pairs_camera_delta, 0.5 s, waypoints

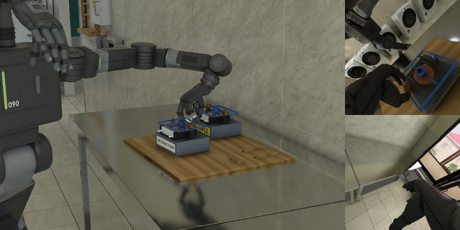R -270 -114 1198, 2 97 24, 77 14 -63, 96, tips 15 -12 123, 21 106 124, 4 106 125, -13 107 122, -28 104 102. L 68 18 1967, 2 97 23, 98 -6 18, 29, tips 19 -25 124, 24 -71 126, 5 -67 125, -10 -42 57, -22 -41 52. Camera 616, -2 -97 -23

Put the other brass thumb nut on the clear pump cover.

R: position x=+0 y=+0 z=+0 | L: position x=-1 y=-20 z=+29 rotation rx=-0.6 ry=-32.5 rz=-7.7 grip=+9 thumb thumb_x=-4 thumb_y=+5 thumb_z=+0 index index_x=+0 index_y=-4 index_z=-1 middle middle_x=+1 middle_y=-6 middle_z=+0 ring ring_x=+0 ring_y=+1 ring_z=+7 little little_x=+1 little_y=+2 little_z=+6
